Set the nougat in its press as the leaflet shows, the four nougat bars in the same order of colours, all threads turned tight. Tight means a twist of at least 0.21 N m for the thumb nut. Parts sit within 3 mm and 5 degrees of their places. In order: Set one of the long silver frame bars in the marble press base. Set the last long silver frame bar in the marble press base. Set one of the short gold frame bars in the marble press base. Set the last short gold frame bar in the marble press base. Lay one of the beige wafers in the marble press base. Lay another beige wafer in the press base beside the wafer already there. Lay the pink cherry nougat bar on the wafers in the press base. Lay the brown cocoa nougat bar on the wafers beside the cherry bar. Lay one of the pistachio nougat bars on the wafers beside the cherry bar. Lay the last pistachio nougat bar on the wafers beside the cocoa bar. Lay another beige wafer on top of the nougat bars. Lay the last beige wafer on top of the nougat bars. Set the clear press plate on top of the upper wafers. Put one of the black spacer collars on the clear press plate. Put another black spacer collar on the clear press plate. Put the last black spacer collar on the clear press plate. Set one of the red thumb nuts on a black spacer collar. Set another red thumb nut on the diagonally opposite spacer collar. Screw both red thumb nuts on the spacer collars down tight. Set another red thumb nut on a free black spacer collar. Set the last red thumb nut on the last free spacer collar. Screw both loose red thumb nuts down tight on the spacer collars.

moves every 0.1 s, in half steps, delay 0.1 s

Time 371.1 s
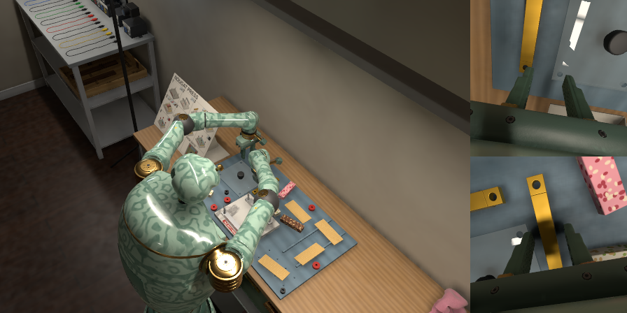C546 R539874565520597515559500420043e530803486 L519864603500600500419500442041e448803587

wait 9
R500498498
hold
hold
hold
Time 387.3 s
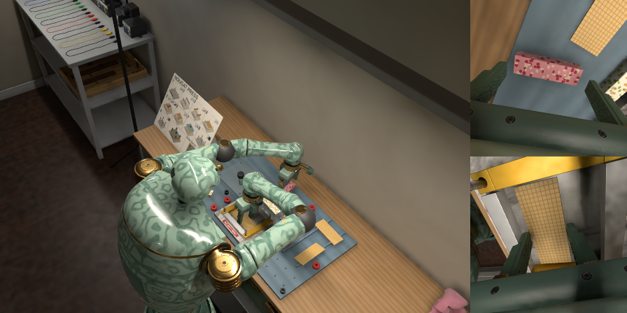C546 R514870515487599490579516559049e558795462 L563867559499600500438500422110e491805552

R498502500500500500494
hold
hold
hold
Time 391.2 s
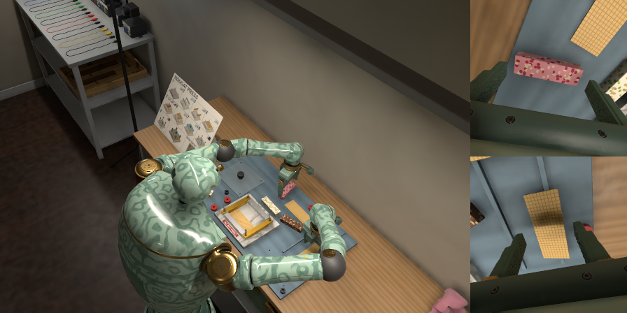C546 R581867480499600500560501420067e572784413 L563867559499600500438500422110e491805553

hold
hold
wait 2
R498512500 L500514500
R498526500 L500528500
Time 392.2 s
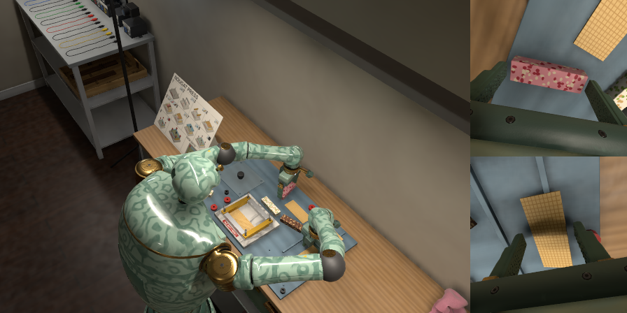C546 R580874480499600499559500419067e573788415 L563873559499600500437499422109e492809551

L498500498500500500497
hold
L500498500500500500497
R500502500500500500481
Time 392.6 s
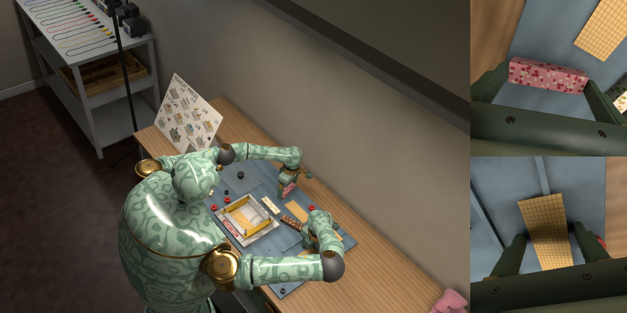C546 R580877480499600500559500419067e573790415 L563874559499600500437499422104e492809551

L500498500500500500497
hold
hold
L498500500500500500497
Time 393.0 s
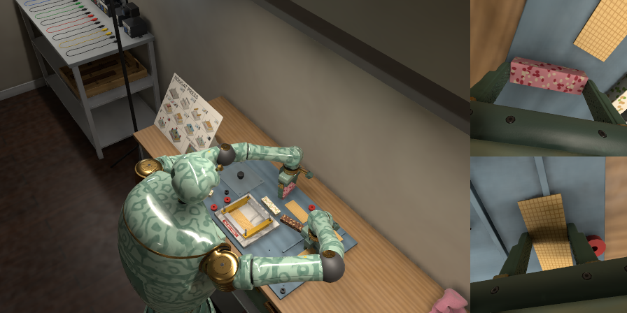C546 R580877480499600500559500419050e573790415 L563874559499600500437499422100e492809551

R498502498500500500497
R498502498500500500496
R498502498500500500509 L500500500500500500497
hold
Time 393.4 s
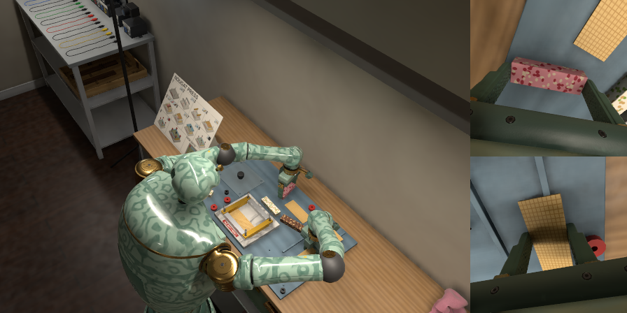C546 R580877480499600500559500419049e573790415 L563874559499600500437499422098e492809551

hold
hold
hold
R500480498
R496456500500498500500
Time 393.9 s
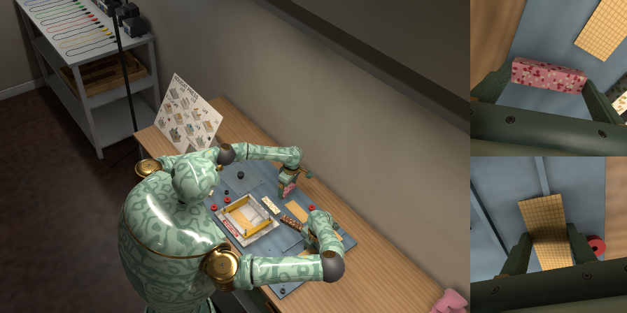C546 R580877480500600500559500419049e573790415 L563874559499600500437499422097e492809551

R487426509500490500500
R468412522500478500500
R436414543500456500500
R408432562498434500500
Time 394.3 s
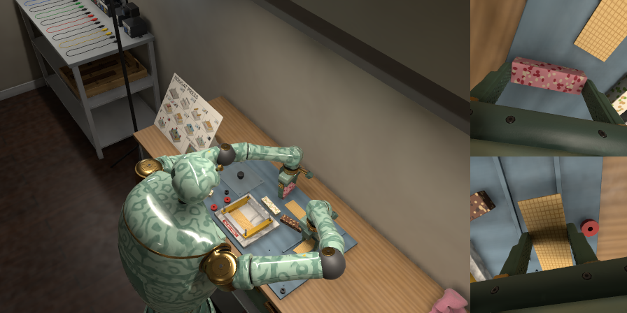C546 R576861483500600501568501427049e572783414 L563874559499600500437499422097e492809551

R391450574498422500500
R386466579500418500500
R382478579500416502500
R380488580500416502500
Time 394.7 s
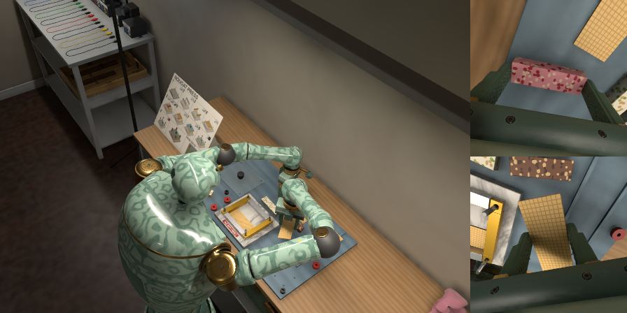C546 R553852498500600500597500476049e569777428 L563874559499600500437499422097e492809551

R382500579500416500500
R382512579500416500500
R390528575502422502500
R407542565502434502500
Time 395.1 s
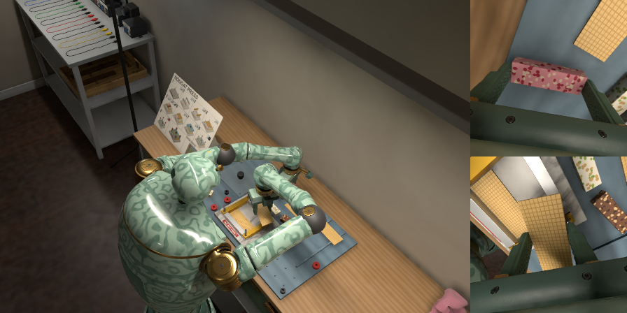C546 R528852515500600499593500536049e563780450 L563874559499600500437499422097e492809551

R442550541502460500500
R474546517502482500500
R494530503
hold
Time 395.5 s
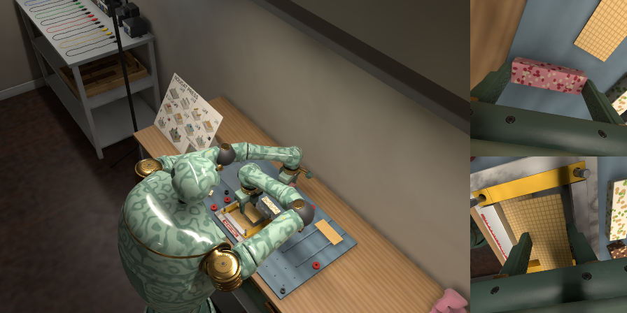C546 R517862522500600499581500559049e557789464 L563874559499600500437499422097e492809551

hold
hold
R500512500
R500524498
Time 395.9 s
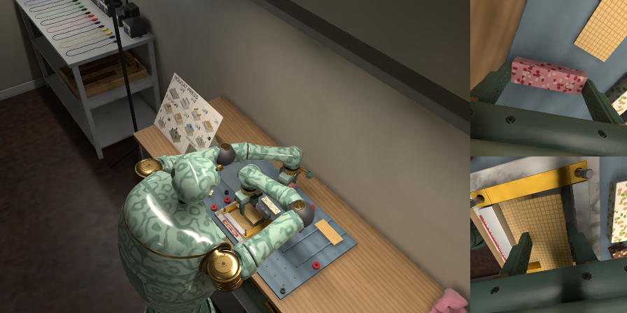C546 R517863522500600500581500559049e557790464 L563874559499600500437499422097e492809551

R500532498
R500532498
R500526498
R500516500500500500510
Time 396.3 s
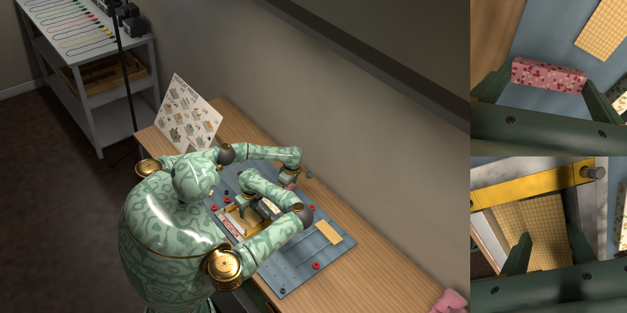C546 R517869521500600500581500559049e557794464 L563874559499600500437499422097e492809551

R500508500500500500506
R500504502
hold
R502504502
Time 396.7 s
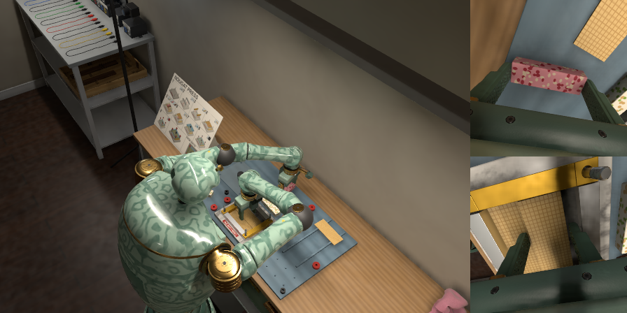C546 R517870521499600499581501559056e557796464 L563874559499600500437499422097e492809551

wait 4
R502500502
R502496500
R506494497504500496500
R507494493507500493500
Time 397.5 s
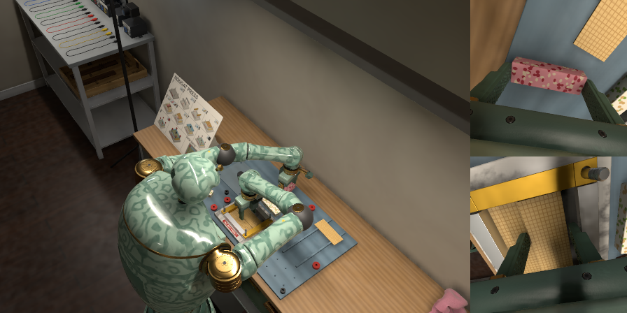C546 R517870522499600499581501559055e557796464 L563874559499600500437499422097e492809551

hold
hold
hold
R500500498500500498493
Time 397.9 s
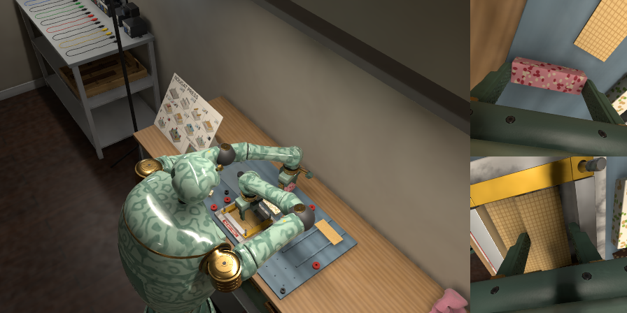C546 R518870521502600503581497559055e558794463 L563874559499600500437499422097e492809551

hold
hold
hold
R500500500500500500494
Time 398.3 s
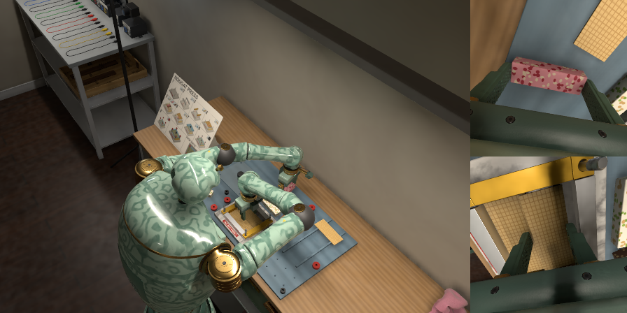C546 R518870521503600503581496559048e558794463 L563874559499600500437499422097e492809551

hold
hold
hold
R498498498500500500494
hold
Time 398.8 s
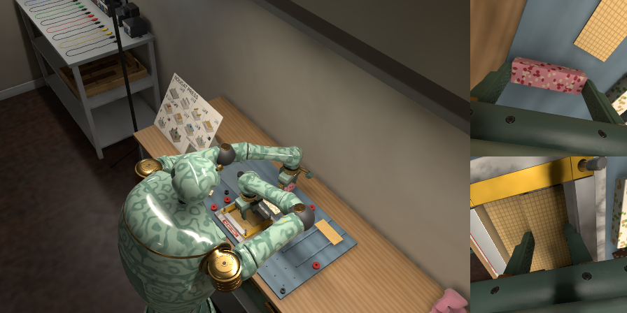C546 R518870521503600503581496559042e558794463 L563874559499600500437499422097e492809551

R500500500
hold
hold
R502498502
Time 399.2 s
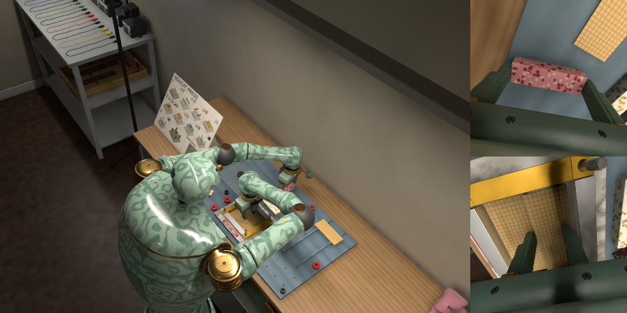C546 R518870521503600503581496559036e558794463 L563874559499600500437499422097e492809551

R504498504
R507498505
R504500504
hold
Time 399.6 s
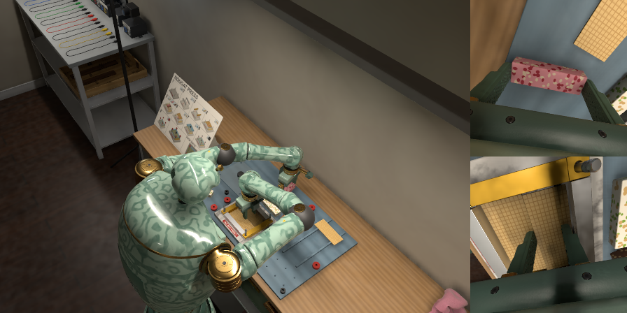C546 R519870521503600502581496559036e558794463 L563874559499600500437499422097e492809551

R500496500
R498492498
R498490498
hold
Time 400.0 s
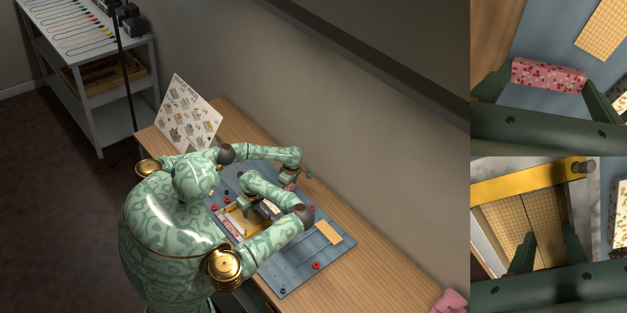C546 R519869522503600503581496559036e558794463 L563874559499600500437499422097e492809551

hold
hold
R500482498
R500462498500500500540
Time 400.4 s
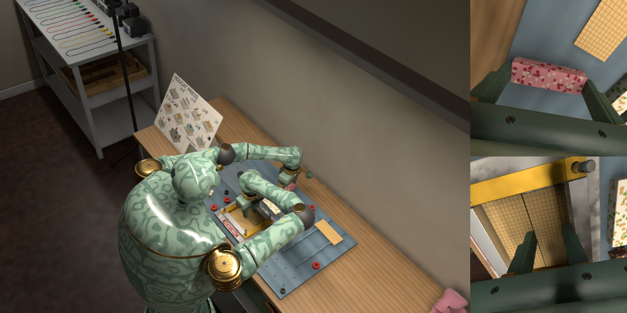C546 R519868522503600503581496559036e558794463 L563874559499600500437499422097e492809551

R506446497500504500540
R519442492500514502540
R552448478500540502535
R585456465500564504500 L498496498
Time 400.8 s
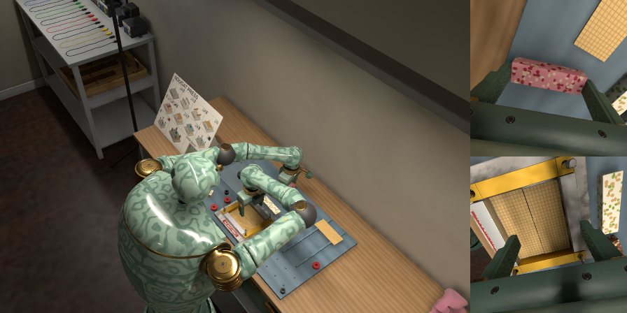C546 R521859521503600503583496555084e558787460 L563874559499600500437499422097e492809551

R606468458498580504500 L496480496
R610478456498584504500 L489462491
R596486459498576504500 L467452473500504498500e466464560
R585492465498564502500 L443452458500508500500e450458574
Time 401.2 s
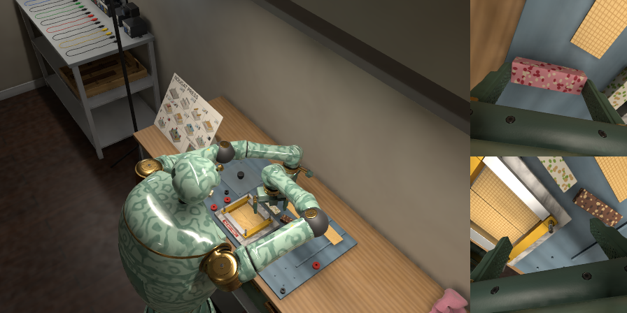C546 R539852514501600501599499513110e565779446 L562871559499600500437499422097e490807554

R569498472498554500500 L423452444500512500500e444456573
R554504478498542500500 L408454428500514500500e445454562
R536506484498528500500 L392456415498516502500
R515504492500512500500 L383462410498518502500
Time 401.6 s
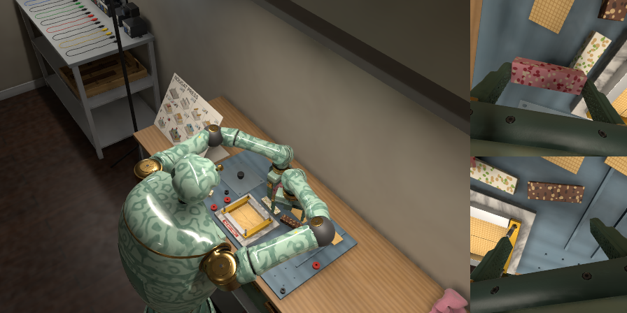C546 R557851507499600500594501465110e567778437 L547860547501600501431501428097e478798569

L381470410498518502500
L386482412498518502500
L401494422498516502500
L432510447498510502500
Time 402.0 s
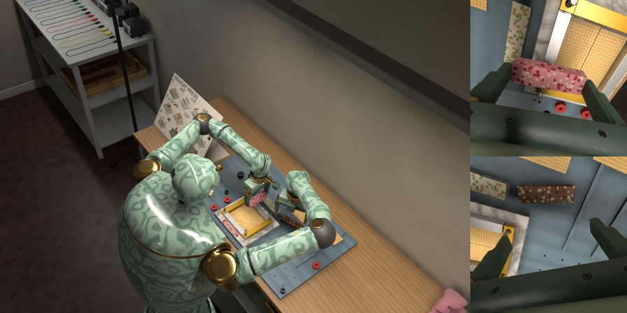C546 R559852506499600500591501460110e568778436 L524854528501600500422501437097e469790576

L463518472
L485514488498502502500
hold
hold
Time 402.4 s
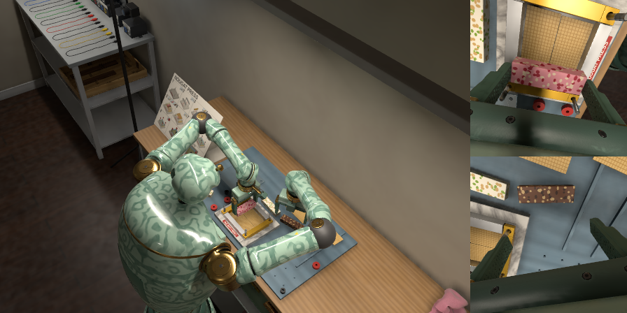C546 R559852506499600500592501460110e568778437 L514857521500600500420500441097e469790576

hold
hold
R503512506500506500500 L500512498
R508528515500512500500 L500524498
R517550528500522500500 L500530500
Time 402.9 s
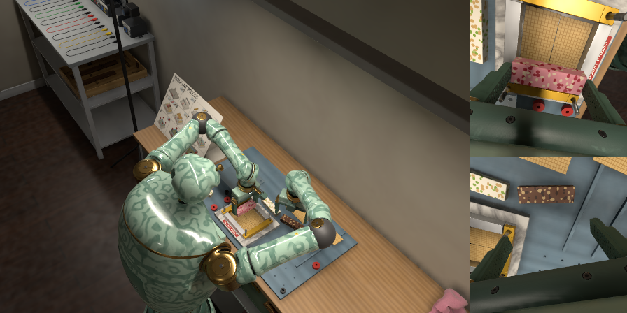C546 R560853507499600500591501459110e568779437 L514858521500600500419500441097e469791576

R522564536500528500500 L500528500
R519556530500526498500 L498524500
R512540521500518498500 L498520500
R505518511 L498514500
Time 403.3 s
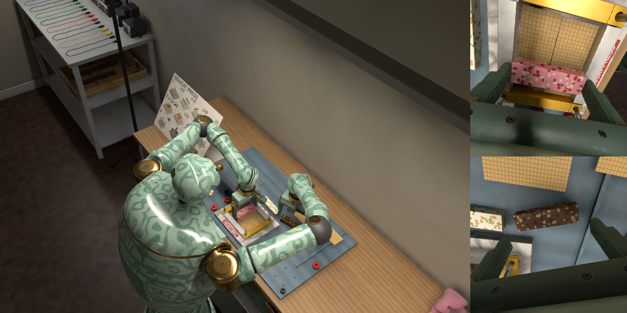C546 R563864513499600499583500444110e567786445 L514864521500600500419499441097e469795576

R500506504502502500500 L500510498502498500513
L500506498
L500502498500500500500
hold
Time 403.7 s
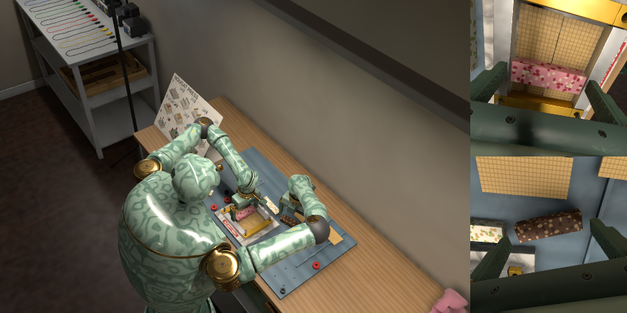C546 R564867514499600500580500441110e567787446 L514866521500600500420500440110e470796576

hold
hold
hold
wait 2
R498514498 L498480500
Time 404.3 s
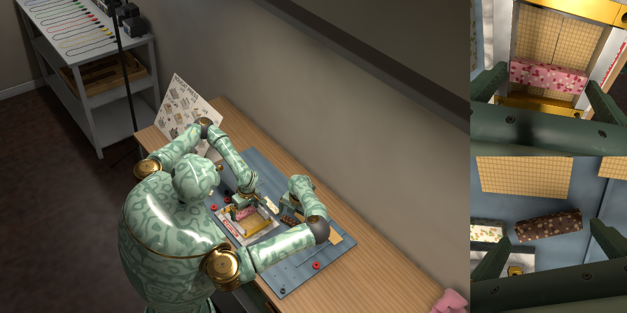C546 R564867514499600500580500441110e567787446 L514867521500600500420500440110e470797576

R498528498e499508506 L496460502500502500500
R498530498e499512508 L483438512498510500500
R498522500500500500497 L467428526498520500500
R498512500 L439442545496538502500
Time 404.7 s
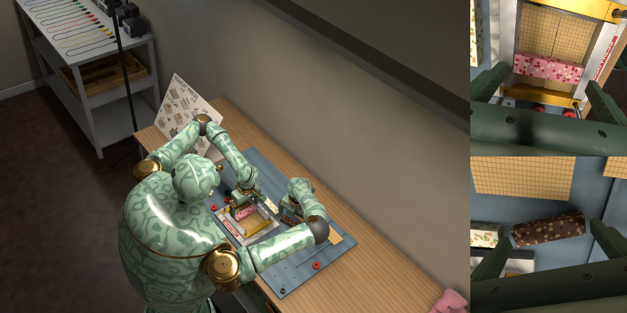C546 R564871514499600500580500441110e566789447 L513859522500600500418499443110e468792577

R500504500500500500497 L416470564494552503500
L402500575492560503500
R498498500500500500497 L398522580490562501500
L400536577490562501500
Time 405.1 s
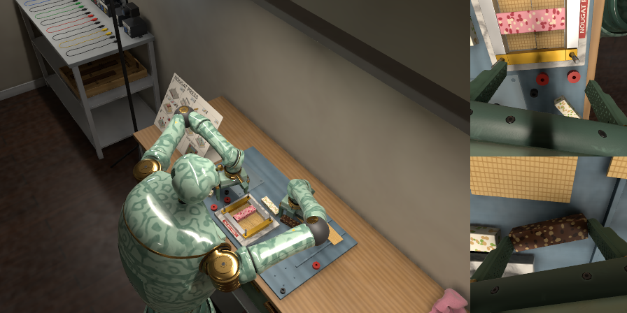C546 R564873514499600500580501441104e566790447 L497852534498600496404497473110e447792587

R500498498500500500497 L402546575492560501500
L405552571492558499500
L415550566492554499500
R498498500500502500497 L435540549496540498500
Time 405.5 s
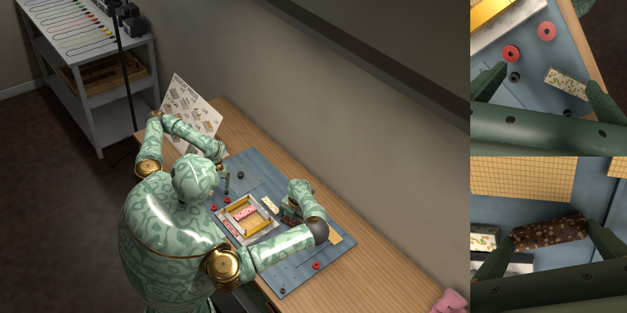C546 R564873514499600500580501441100e567790447 L480859548496599490401497511110e416802591

L457526533498526500500
L479512514
L492504505500504500500
hold
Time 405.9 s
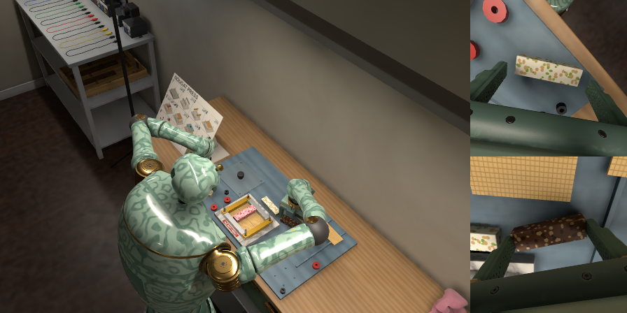C546 R564873514499600500580501440099e566790447 L467867557494599487407500537110e403805588

hold
R500480498 L500514498
R500458498500498500500 L500528496
R494422501500494500500 L498530498
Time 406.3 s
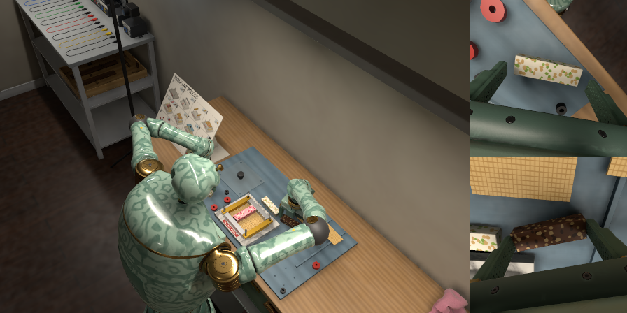C546 R564872514499600500580501440099e567790447 L467868557495599487407500537110e402805588

R482396500500486500500 L498522498500500500497
R458388501500466500500 L498514498
R432400500500446500500 L500504498500500498497
R409432500500428500500
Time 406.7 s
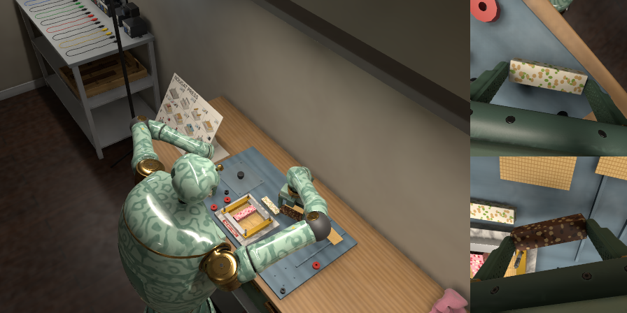C546 R560853514499600500587501450099e565779444 L467873557494599487407500537107e403807588

R395464499500416500500 L498498500500500500497
R389496500498412500500
R391518500498412500500 L500500500500500500497
R394538502500414500500
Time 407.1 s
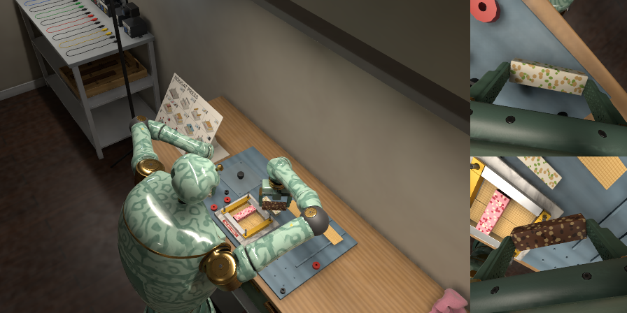C546 R542843514500600500600501497099e563775447 L467873556495599487407500537101e402807588

R403550501500422502500
R434550499500448502500 L500500500500500500497
R466540500500474500500
R486524500500490500500
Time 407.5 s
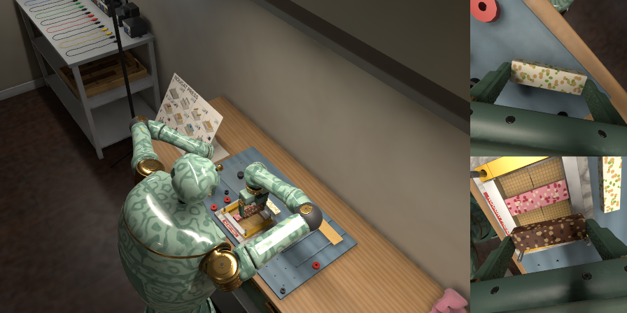C546 R521853514499600500583501556099e561784456 L467873557495599487407500537099e403807588

hold
hold
hold
hold
R500512498
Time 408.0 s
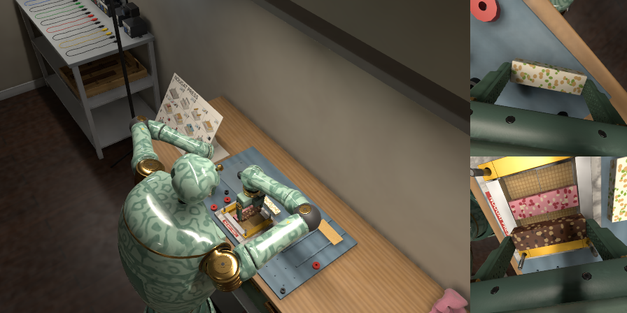C546 R519856514499600500581501559099e561786457 L467873557495599487407500537098e402807588

R502526498
R500530498
R500526498
R498524500
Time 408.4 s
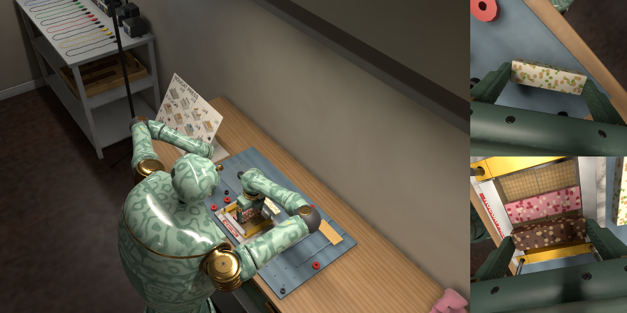C546 R519861514499600500581501559099e561789457 L467873557495599487407500537098e402807588

R496520502
R496514502
R498512500500500502512
hold
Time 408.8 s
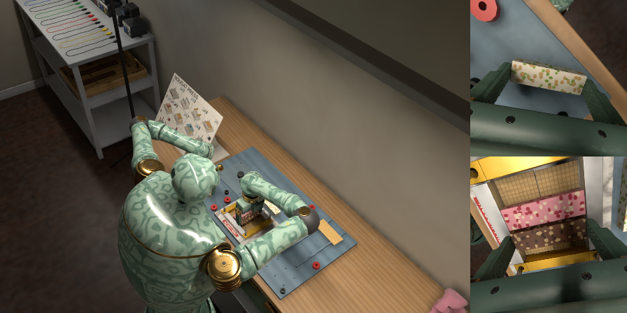C546 R518865515499600500581501559099e561792458 L467873557495599487407500537098e402807588

hold
hold
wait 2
R500480500 L504480496500498500500
R502460500502498498500 L511458491500492500500
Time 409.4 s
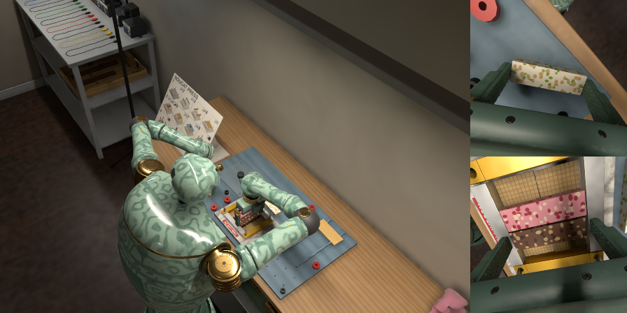C546 R519866515499600500581501559110e561793458 L467873557495599487407500537098e402807588

R511442493502488498500 L539432472502474500500
R526436483500472500500 L567418450502454500500
R555444470498446500500 L589416434502438500500
R580458457500424500500 L601424427502430500500
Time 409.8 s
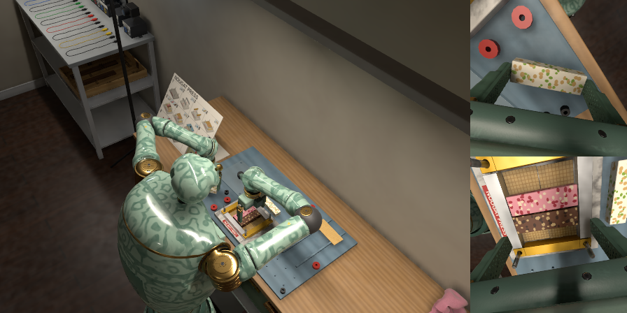C546 R521855513499600500574500567110e562787454 L475861551497599487402500520098e411803590

R589478450500412500500 L608438422500422500500
R589498448500412500500 L610458419498422498500
R582526455498418498500 L599492429496430498500
R570548462500430498500 L580524443496442498500
